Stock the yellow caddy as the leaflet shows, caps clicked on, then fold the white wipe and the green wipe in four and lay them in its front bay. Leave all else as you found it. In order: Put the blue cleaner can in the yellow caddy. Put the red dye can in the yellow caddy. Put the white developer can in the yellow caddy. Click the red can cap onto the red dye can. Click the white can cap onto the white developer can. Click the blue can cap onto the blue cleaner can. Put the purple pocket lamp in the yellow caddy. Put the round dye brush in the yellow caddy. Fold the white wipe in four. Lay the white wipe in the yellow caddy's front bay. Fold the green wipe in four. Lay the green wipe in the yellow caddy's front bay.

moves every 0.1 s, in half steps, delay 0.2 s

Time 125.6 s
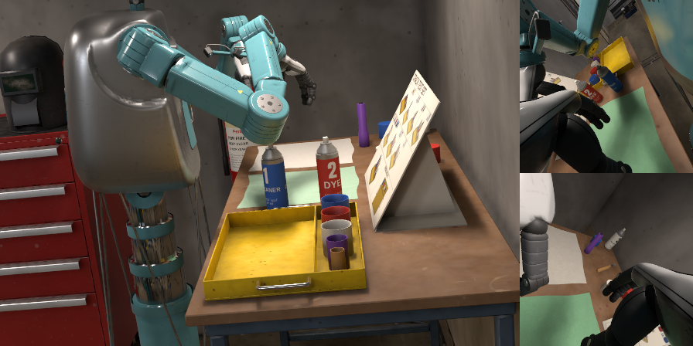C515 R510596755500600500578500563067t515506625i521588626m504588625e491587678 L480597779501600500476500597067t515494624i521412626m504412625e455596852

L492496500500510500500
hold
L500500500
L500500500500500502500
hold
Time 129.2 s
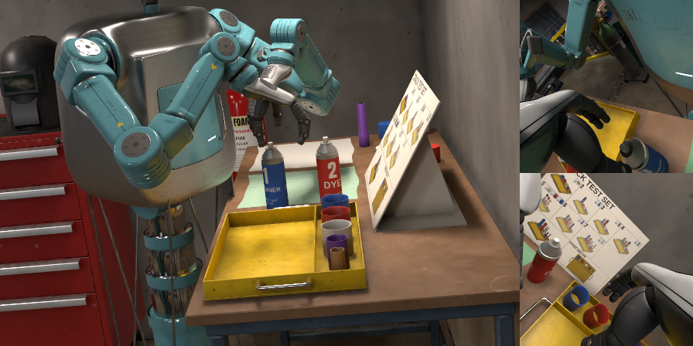C515 R499596660500600500600500492067t515506625i521588626m504588625e433587616 L492598699500600500556500583067t515494624i521412626m504412625e526595770

L500576498t500495500i500503500m500505500
L500574498t500495500m500505500
L498558500t500496500i500503500m500505500
L498540500t500496500i500503500m500505500
L500520500t500496500i500503500m500505500
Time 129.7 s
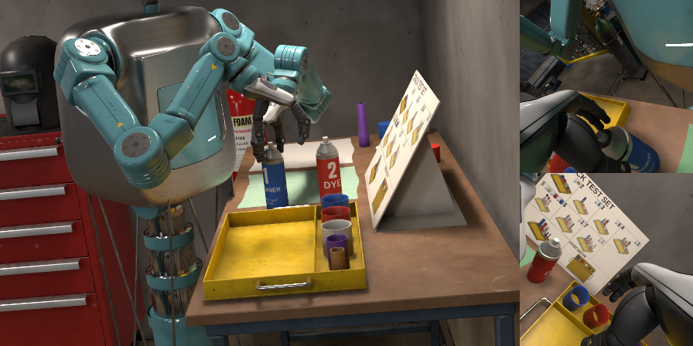C515 R499596660500600500600500492067t515506625i521588626m504588625e433587616 L492613699500600500556500583060t515490625i521414626m504416625e520600777

Lt500496500i500504500m500505500
Lt500496500i500504500m500505500
L500500500t500501500i500504500m500501500
Li500505500
Li500505500
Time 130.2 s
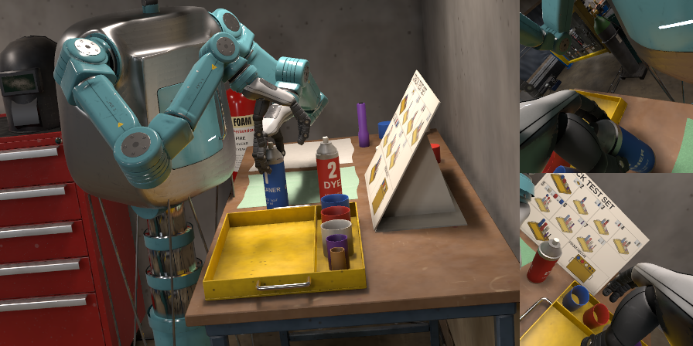C515 R499596660500600500600500492067t515506625i521588626m504588625e433587616 L492619698500600500556500583049t515486625i521420626m504423626e518602780

Li500506500
Lt500488499i500507499m500504499
Lt501475496i500514497m500508498
R503500505 L500494500t502465491i499520494m500511497
R511500515 L500480500t503468491
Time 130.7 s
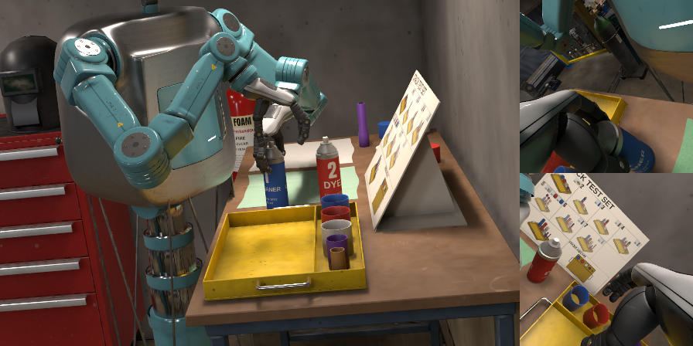C515 R499596660500600500600500492067t515506625i521588626m504588625e433587616 L492619698500600500556500583046t515486625i521425626m504424625e518602780

R523502532 L508462508500496500500t503466491i499523494m500513497
R537504552 L521450524500490500500t503467491
R547502569 L538454546500482500500
R553502579e567470539 L554470567500474500500e500472584
R554504581e566446526 L563484579500470500500
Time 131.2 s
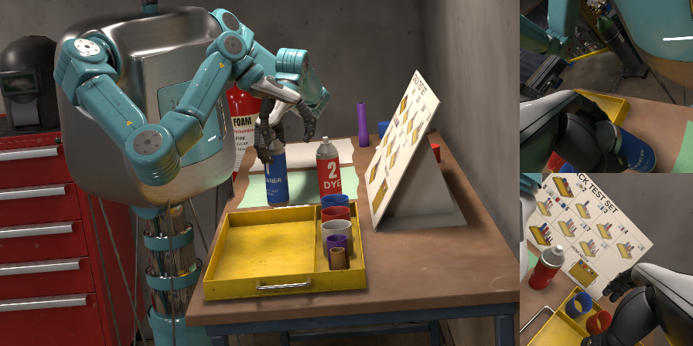C515 R505596668500600500600500492067t515506625i521588626m504588625e443587624 L495611702500600500552500585044t515484624i521425625m503425625e522597783

R554506581e565438528 L567490582500468500500
R553508579e558456543 L569490579500468500500
R550508574 L575490574500468500500
R541508561 L584490562500468500500
R529508542e523488532 L592488547502468499500
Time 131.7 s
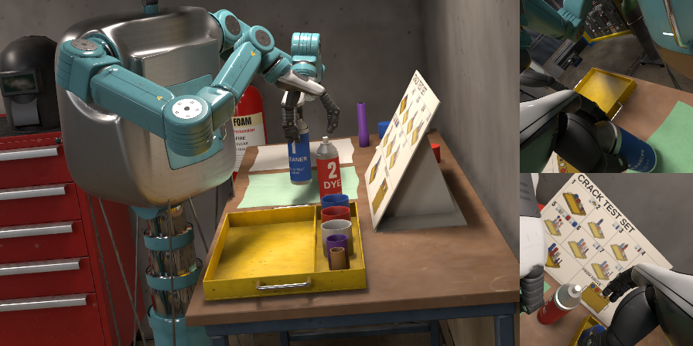C515 R518598687500600499600500492067t515506625i521588626m504588625e457576631 L510607720500600500529500596044t515484625i521426625m503425625e518588807

R515506522e513486513 L597488526502468499500
R506502508 L597490507500472500500
L581492497500478500500
L557494493500486498500
L532496493500492498500
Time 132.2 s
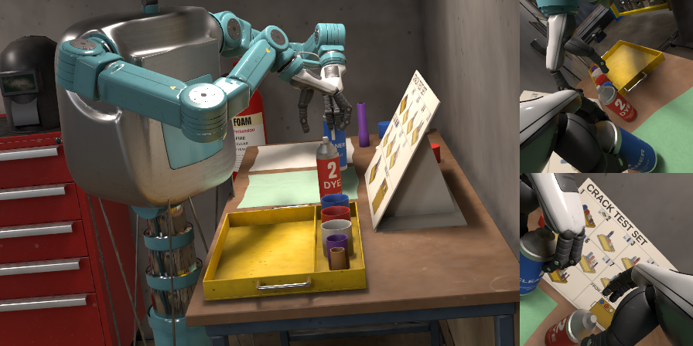C515 R524599696500600500600500492067t515506625i521588626m504588625e463573639 L536605730499600500500500600044t515484625i521426625m503425625e517578818

hold
hold
hold
R500510500
R500524500e496498491
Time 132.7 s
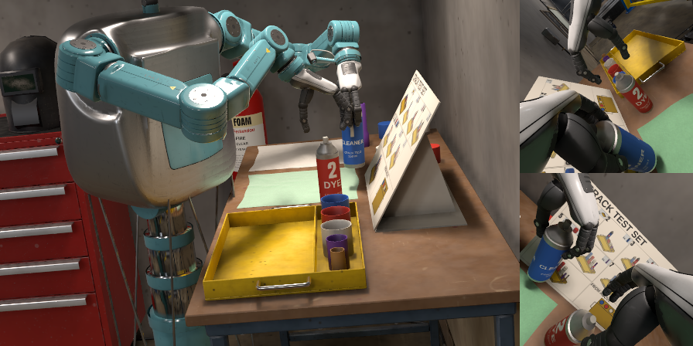C515 R525599696500600500600500492067t515506625i521588626m504588625e463573639 L542604729500600500495500600044t515484625i521426625m503425625e518579816

R500544500e495498488
R500558500t500503500i500499500m500497500e490512491
R500566500t500505500i500497500m500495500e486528497
R499564498m500495500e486530499
R498552500t500504500i500497500m500495500
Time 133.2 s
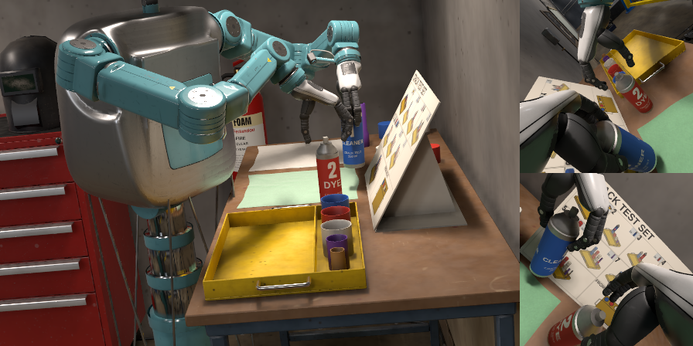C515 R525609696500600500600500492065t515507625i521587626m504586625e461576637 L542604729500600500495500600044t515484625i521426625m503425625e518579816

R500534500t500504500i500497500m500495500
R500516500t500504500i500497500m500495500
R500504500t500504500i500496500m500495500
Rt500504500i500496500m500495500
Rt500499500i500496500m500498500 Li499522494m501513496
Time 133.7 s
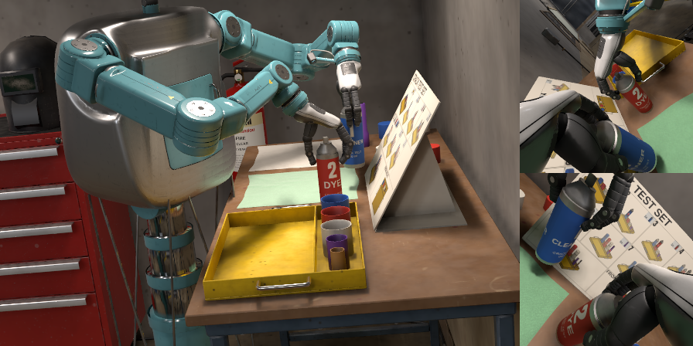C515 R525619696500600500600500492053t515513625i521583626m504579625e459580638 L542604729500600500495500600044t515484625i521426625m503425625e518579816

Ri500495500m500500499
Ri500495500
Ri500494500
Rt500506499i500496499m500499500
Rt501519497i500489497m500495499
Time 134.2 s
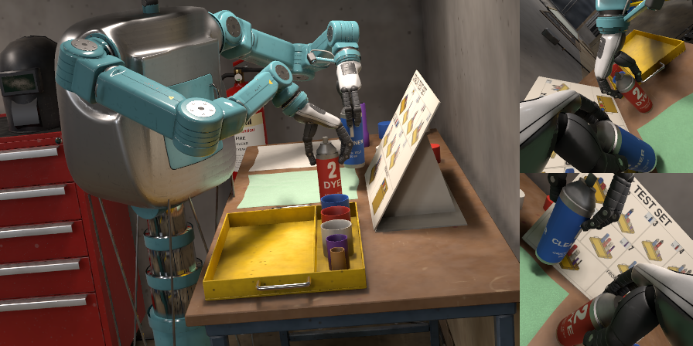C515 R525619696500600500600500492049t515512625i521576626m504577625e459580638 L542604729500600500495500600044t515484625i522426625m504425625e518579816

R500492500t502530493i499482495m500491498 L499492496500498500500
R500476500t503533492i499478494m500489497 L497482489500496500500
R498452489t503533492i499477494m500488497 L494462476500494500500
R497428470 L489440460500490500500
R493418445500502500500 L485428445500484500500
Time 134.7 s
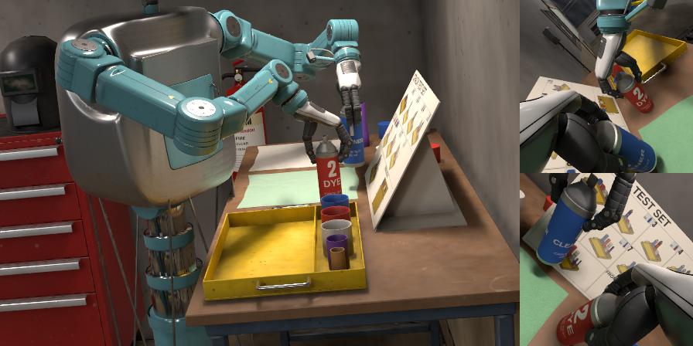C515 R524616696500600500600500493044t515516624i521575625m504575625e459578637 L542602727500600500493500600044t515484625i522426625m504425625e520579813

R490422421500504500500 L480432429500480500500
R488442406500506502500e469466435 L477448416500478500500
R486462396500506502500 L474470405500474500500
R485478391500506500500 L471486400498472500500
R486492389500506500500 L471494398499472498500
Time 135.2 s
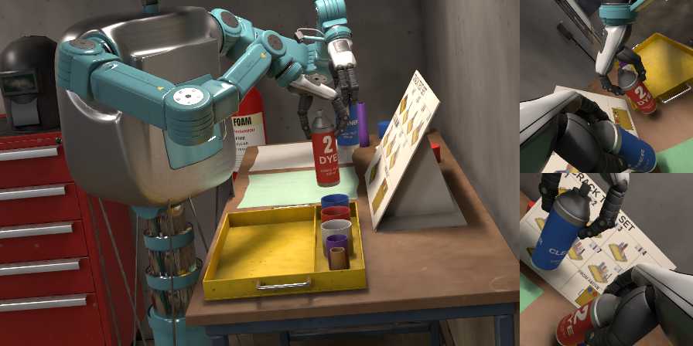C515 R522598678500600500599500489044t515515624i521574625m503574625e453569623 L537587710500600501477499597044t515484625i522426625m504425625e533579790

R486498388500506500500 L471498398499472498500
R486498388500506500500 L471498398500470500500
R484500387500506500500e435490453 L471506400500472500500e499486395
R484500387500506500500e436488458 L472518403498472500500e492488407
R486504389500506500500e441492465 L476534412498474500500e480502421
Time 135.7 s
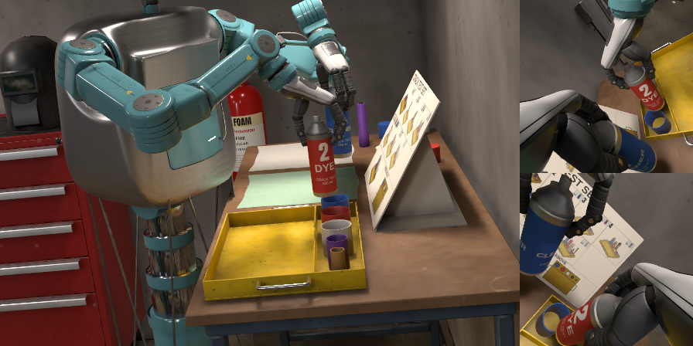C515 R518597649500600500599500484044t515515624i521574625m503574625e437569608 L530586683500600501452499588044t515484625i522426625m504425625e535579759

R486510396e447496473 L478550423498478500500e473516434
R488514413500504500500 L484552440498484500500
R492512438498504500500 L489540462498490500500
R496506466 L495522480500494500500
hold
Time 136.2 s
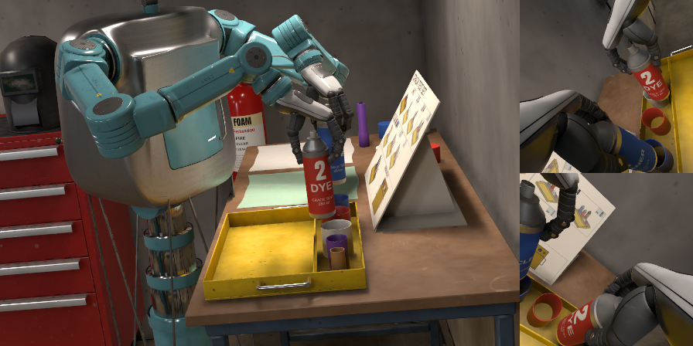C515 R515600623500600500598500480044t515515624i521574625m503574625e424568602 L524597663500600500436500577044t515484625i522426625m504425625e529582744

R499498498 L500502500
hold
hold
hold
hold
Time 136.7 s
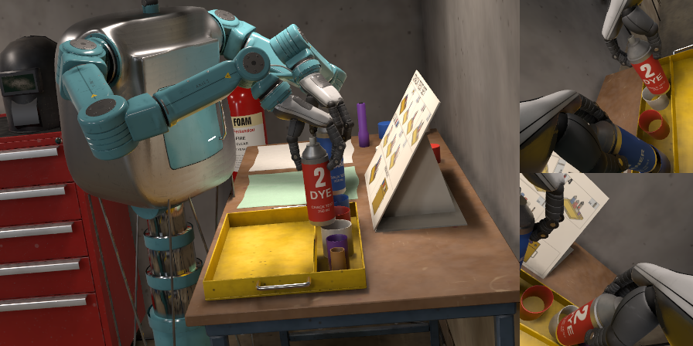C515 R515600620500600500598500480044t515515624i521574625m503574625e423568602 L524599662500600500435500576044t515484625i522426625m504425625e529582743

hold
R500498502
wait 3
L499508498502500499500
L499520498503500497500
R500498500502500500500 L499530498
L500536500
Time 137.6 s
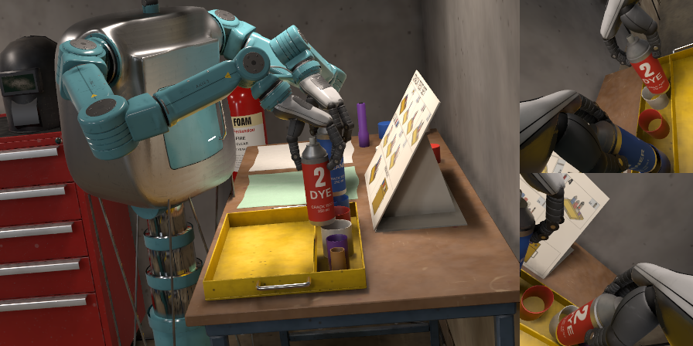C515 R515600620500600500598500480044t515515624i521574625m503574625e423568602 L524601662501600502435500576044t515484625i522426625m504425625e528583743

L500550502
L500562502t502474494i498517496m501510497
L500558500500500500500t501491499i499506499m500504499
L500544500t500501500i500499500m500499500
L500524500t500501500i501499500
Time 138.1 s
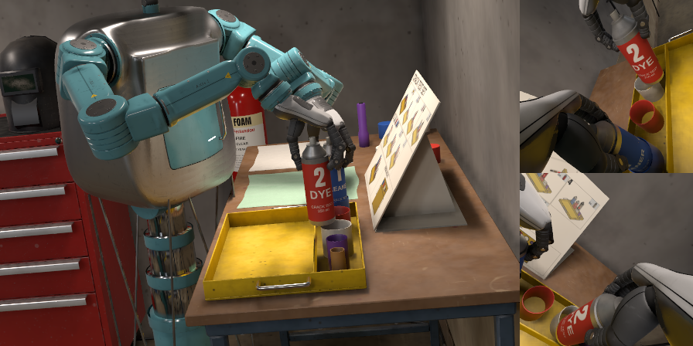C515 R515600620500600500598500480044t515515624i521574625m503574625e423568602 L524613662502600502435500576044t516485625i521425625m504425625e526588746

Lt500501500i501498500m500498500
Lt500501500i500498500m500498500
Lt499505500i500495500m500494500
Lt499508500i499489500m500490500
hold
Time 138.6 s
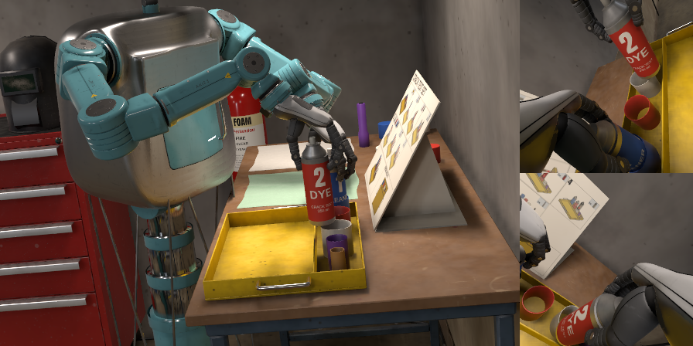C515 R515600620500600500598500480044t515515624i521574625m503574625e423568602 L524617662502600502435500576052t516488625i522421626m504421626e525590747

Li500495500
Lt500501500
L500490500
L500476500
L500452500
L500424500e517462480
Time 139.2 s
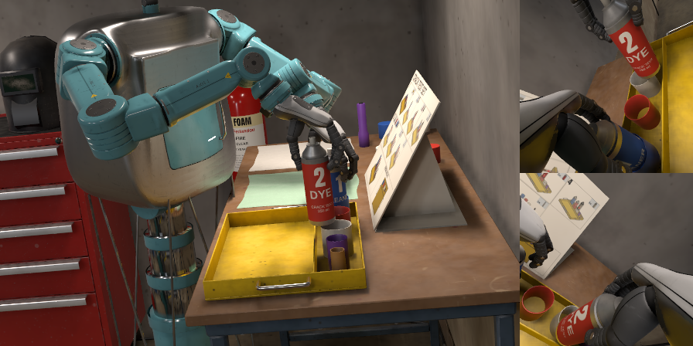C515 R515600620500600500598500480044t515515624i521574625m503574625e423568602 L524616662502600502435500576067t515495625i521412626m504413626e526590747

R502496507 L505416514500498500500
R506494516500502500500 L514430534500492500500
R514488536500506500500 L526452562502486500500
R521482559500510500500 L537468583502480500500
R528484573500512500500 L544480597500476500500e529486577
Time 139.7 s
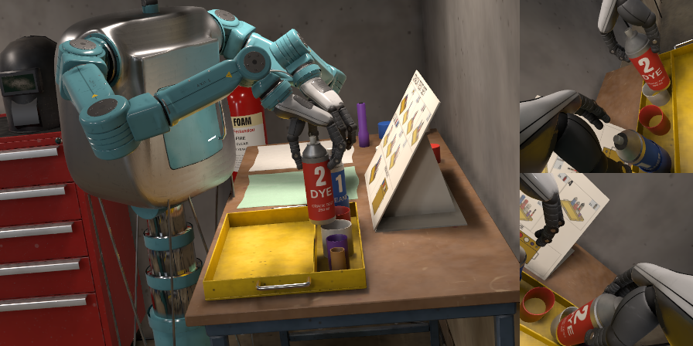C515 R515599622500600500598500478044t515515624i521574625m503574625e426568603 L526599666502600502432500573067t515495625i521412626m504412626e530582747

R531498577500514500500 L545484602500476500500e537462595
R527506568500512500500 L545482602500476500500e539442604
R517506547500508500500 L543482601502476500500e530432606
R508502525500504500500 L543482601502474500500e516440605
L544480599500474500500e501460599
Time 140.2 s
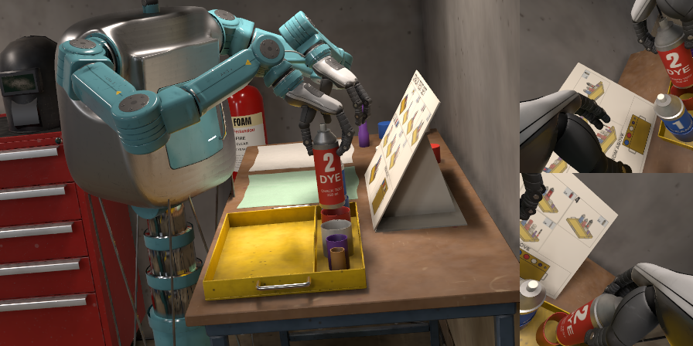C515 R522598640500600501595500468044t515515624i521574625m503574625e439569610 L537593691502600501418501558067t515495625i521412626m504412626e539572772

L544482599500476502500e490472600
L546482600500476502500
L545482602500476500500
L543482601502476500500
L544482599502476500500
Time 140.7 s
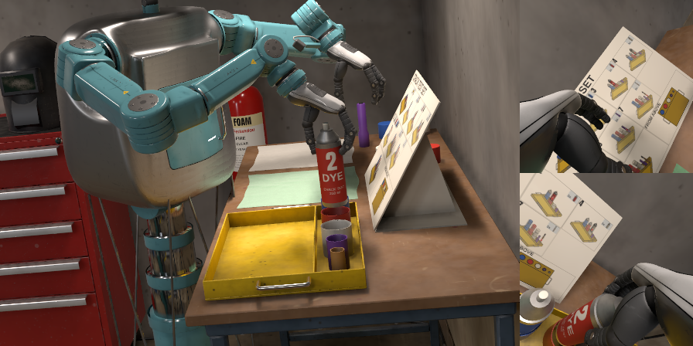C515 R523599642500600501595500467044t515515624i521574625m503574625e440569611 L549588718501600501407500538067t515495625i521412626m504412626e535563798

L544482599500476500500
L545482602500476500500
R500498502 L545482602500476500500
L543488601500476500500
L543496601500476498500
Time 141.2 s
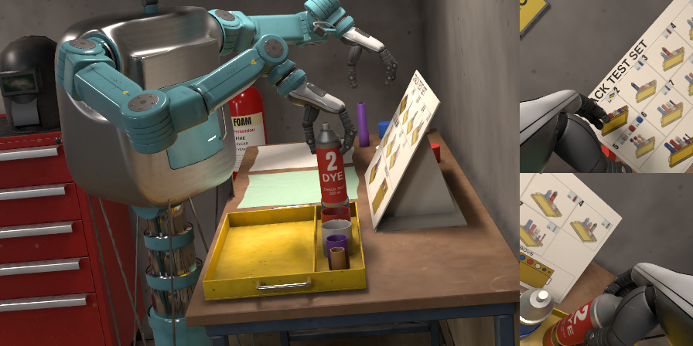C515 R523599642500600501595500467044t515515624i521574625m503574625e440569611 L561584744500600501401500517067t515495625i521412626m504412626e523552820

L545504602500474498500
L543510601500474500500
L544514599500476500500
L544516599500476500500
L545518602500476500500
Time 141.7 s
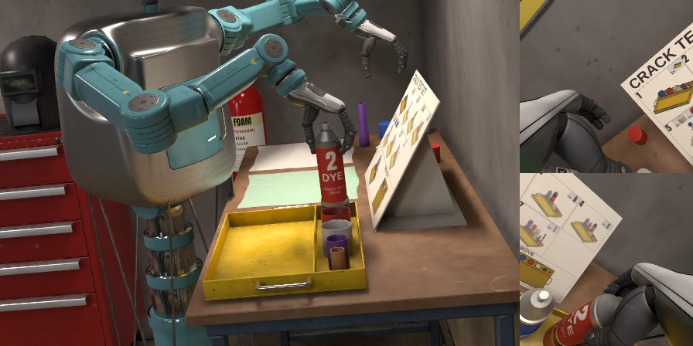C515 R523599642500600501595500467044t515515624i521574625m503574625e440569611 L571584768500600501400500497067t515495625i522412626m504412626e511541831

L545518602500476498500
L543516601500476498500
L543516601500476498500
L543516601500476500500
L544518599500476500500
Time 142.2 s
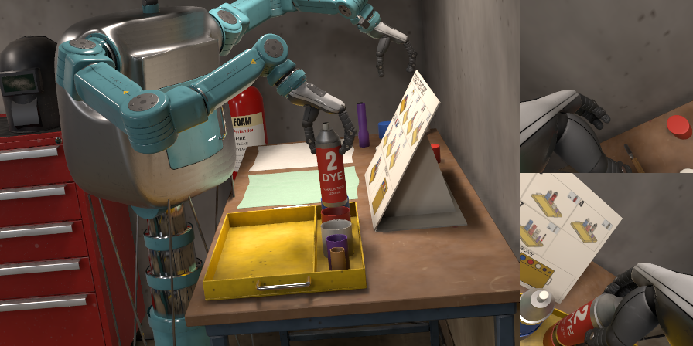C515 R523599642500600501595500467044t515515624i521574625m503574625e440569611 L583588794500600501403500475067t515495625i521412626m504412626e503534835

L544518599500474498500
L544518599500474498500
L544516599500476498500
L546518600500476498500
L544520599500476500500
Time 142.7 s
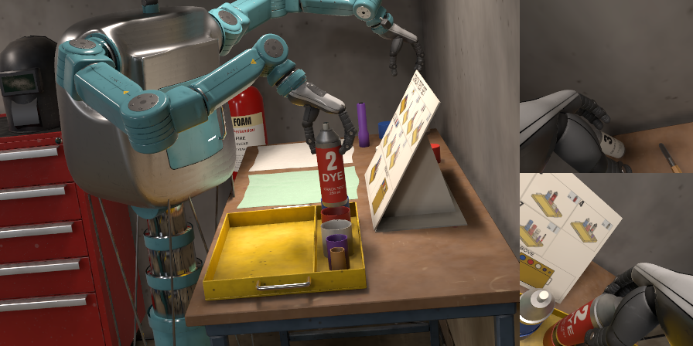C515 R523599642500600501595500467044t515515624i521574625m503574625e440569611 L596593823500600500412500452067t515495625i521412626m504412626e505536834

L543522593500478500500
L535522576502482499500
L524518553502486499500
L513510530
L507504512
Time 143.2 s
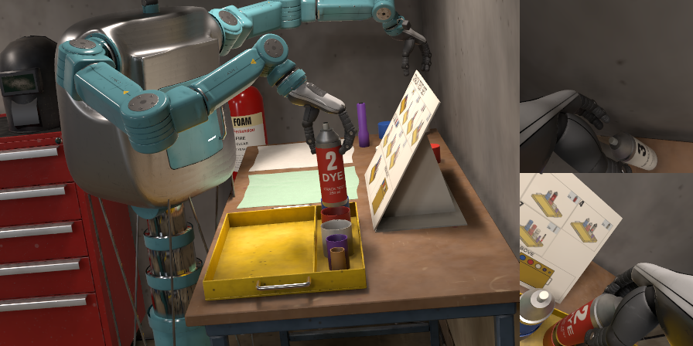C515 R523599642500600501595500467044t515515624i521574625m503574625e440569611 L606598846500600500423500437067t515495625i521412626m504412626e514545829

hold
L500500498
hold
hold
R500508500498500501500 L500512500
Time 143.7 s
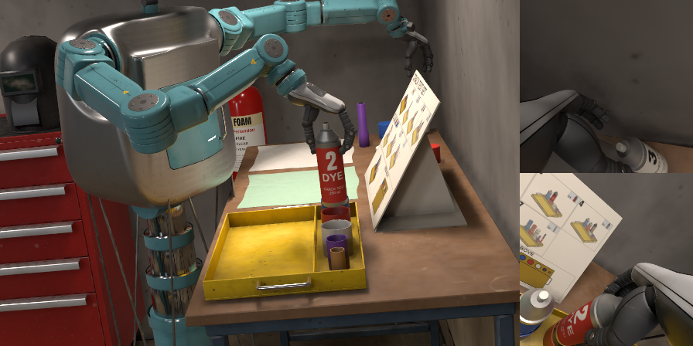C515 R523599642500600501595500467044t515515624i521574625m503574625e440569611 L607599849500600500424500435067t515495625i521412626m504412626e515546828

R502516499497500503500t502534491m502489497 L500524500
R502522499497500503500 L500544500500498500500
R500524500 L500558500t500498500i500502500m500503500
R498532500 L500566500t500496500i500504500m500505500
R500540500 L500564500i500504500m500505500
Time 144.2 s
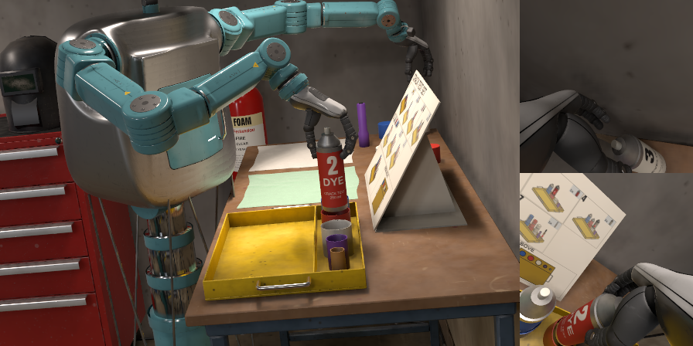C515 R523602641498600499595501467044t514515624i521574625m505575625e441570611 L607604849500600500424500435067t515495625i521412626m504412626e516548828

R500550500 L500550502t500496500i500504500m500505500
R500556502t503526495i499484497m500491498e491520504 L500534500t500497500i500504500m500505500
R500546500t501509499i499494499m500497499 L498516501t500496500i500505500m500505500
R500530500t500499500i500501500m500501500 Li500505500m500506500
R500514500t500499500i500501500m500501500 L500500500t500496500i500505500m500506500
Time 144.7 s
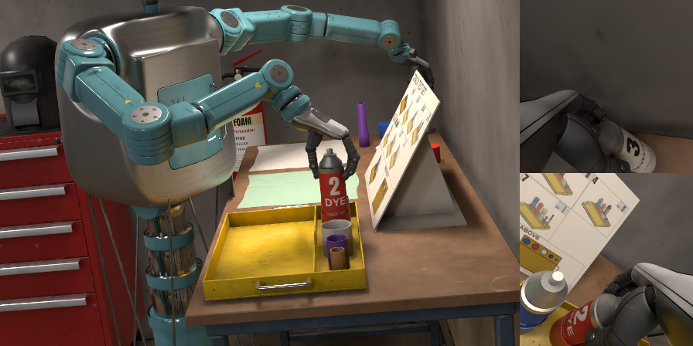C515 R523613642498600499595501467044t514515624i521574625m505575625e438575612 L607618849500600500425500434056t515490625i521418626m504420626e518552826

Rt500499500i500502500m500502500 Lt500496500i500506500m500501500
Rt500499500i500502500m500502500 Lt500501500i500506500
Rt500496500i500506500m500505500 Lt500495499i500504499m500503499
Rt500491500i500511500m500511500 Lt501481497i499511498m501508498
Rt501493500m500509500 Lt502469493i499517495m501511497
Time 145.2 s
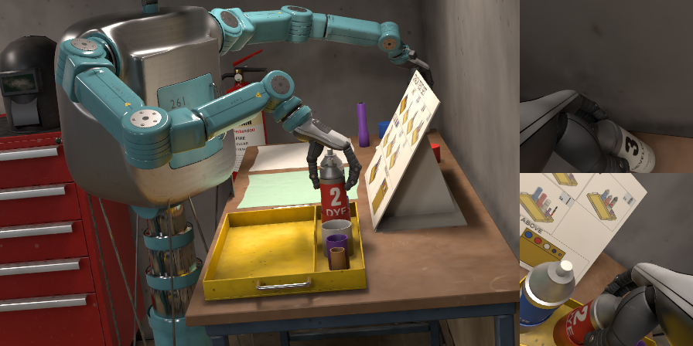C515 R523617642498600499595501467051t514512624i521577625m505578625e438577613 L607619849500600500424500434048t515488625i522425626m504424626e518552826

Rt501497500 Lt503467492i499520495m500512497
Lt503466491i499522494m500514496
Rt500501500
R500492500m499500500 L500490500
R500480500 L500476500
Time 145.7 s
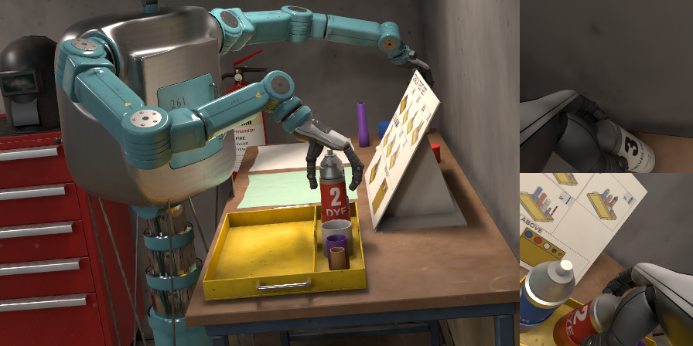C515 R523617642498600499595501467067t515505625i521587626m505587625e438577613 L607619849500600500424500434044t515485624i521426625m503426625e518553825

R500456500 L493456488500502500500
R498430500 L482440465500508500500
R491418494 L469438441500512500500
R481426483 L456450419498516500500e456444530
R463448464 L450460408498518501500e455454526
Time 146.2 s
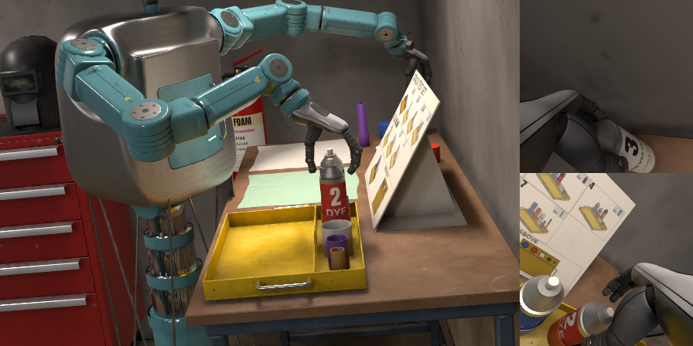C515 R523604641499600499595501467067t515506625i521587626m504587625e439571611 L604608842500600501421501438044t515485624i521426625m503426625e513544830

R444472443 L447462403498520501500
R428488431 L449462403500520500500
R423500428e408490457 L449464403500520500500
R425504428 L449464403500520502500
R425504428 L449464403498520501500
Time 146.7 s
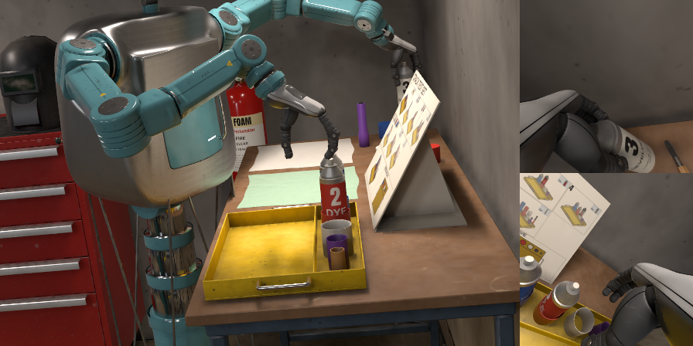C515 R508597627499600499595501467067t515506625i521587626m504587625e423567602 L591599818501600501412501453044t515485624i521426625m503426625e503534835

R425504428 L452462402498520501500
R423504426 L450462401500520502500
R427504429 L450462401500520502500
R430504432 L451464404500520502500
R441504445 L451464404498520500500
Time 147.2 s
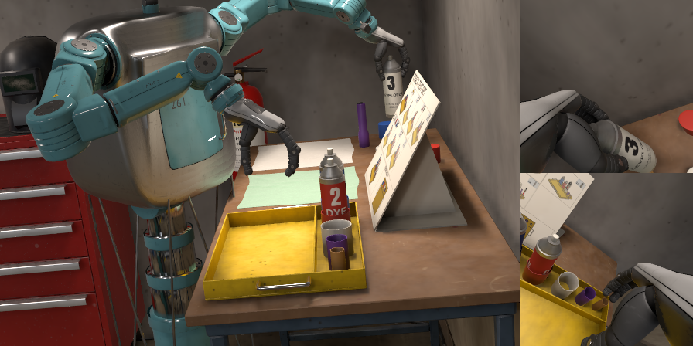C515 R488598608498600499595501467067t515506625i521587626m504587625e397564597 L578590793500600500405500469044t515485624i521426625m503426625e501531835

R458502461 L451464404498520500500
R477502478 L451464404500520502500
L451464404500520502500
L452466402500520502500
L450470401500520502500
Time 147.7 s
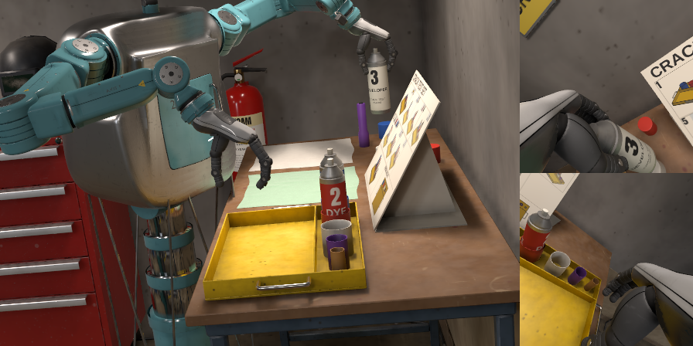C515 R479599599498600499595501467067t515506625i521587626m504587625e385560597 L566581771500600500401500485044t515485624i521426625m503426625e506536833

L450476401500520500500e585578422
L450482399500522500500e580558406
L453486396500522500500e575532397
L458490393500522502500e566514399
L464490393500520502500e556492398
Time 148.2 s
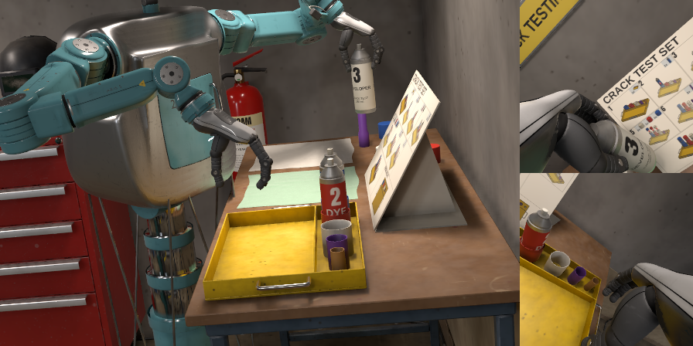C515 R479599599498600499595501467067t515506625i521587626m504587625e385560597 L552575742500600500400500505044t515485624i521426625m503426625e530555811

L471490392500520500500e545476398
L473490391500520500500e536464402
L473490391500522500500e527456408
L473488391498522501500e517448414
L473490391498522501500e510442418
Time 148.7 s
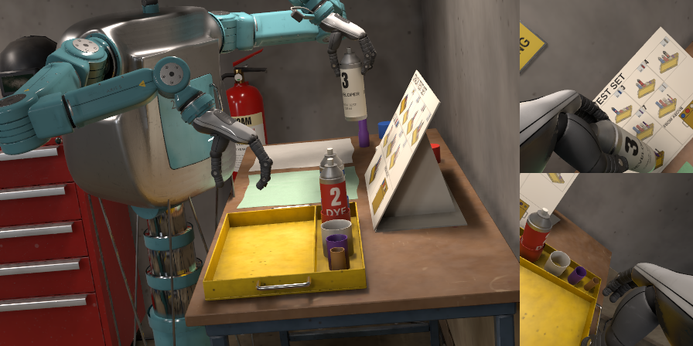C515 R479599599498600499595501467067t515506625i521587626m504587625e385560597 L544573716500600500402500521044t515485624i521426625m503426625e540551790

L473490391498520500500e503440418
L473490391498520500500e497458411
L473488391498522501500e492478407
L473490391498522501500e487488408
L473492391498522500500
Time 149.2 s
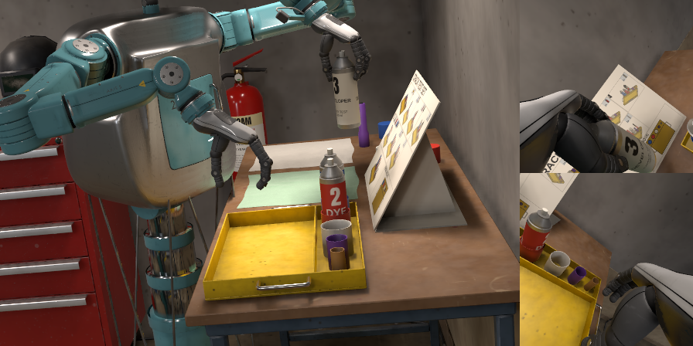C515 R479599599498600499595501467067t515506625i521587626m504587625e385560597 L537570685500600501409500541044t515485624i521426625m503426625e542537761

L473494391498520500500
L475496389498520500500
L475498389498522501500
L473500391498522501500
L473500391498522501500e455498421
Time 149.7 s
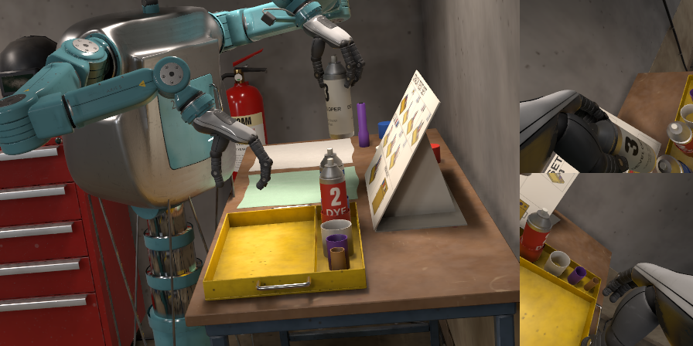C515 R479599599498600499595501467067t515506625i521587626m504587625e385560597 L530569656500600501418499557044t515485624i521426625m503426625e535535738

L475510393498520500500e451504424
L477526398498520500500e448510428
L480552413498516501500e454512444
L485580435496512501500e469530459
L491596453496510501500e480546472
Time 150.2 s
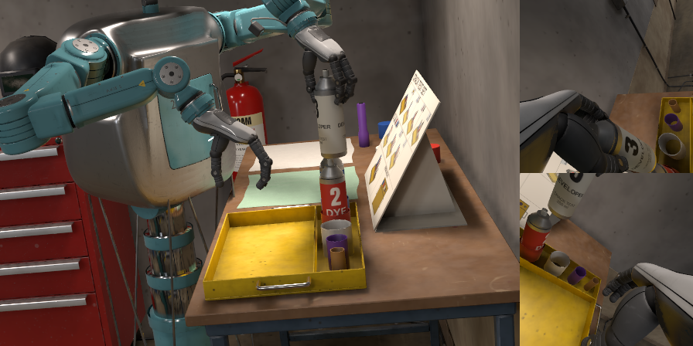C515 R479599599498600499595501467067t515506625i521587626m504587625e385560597 L524573632500600501429499570044t515485624i521426625m503426625e524536721

L493602461498508501500e479554474
L493586469498506500500t501467491e480552479
L495562480498504500500e485546484
L498536489
hold
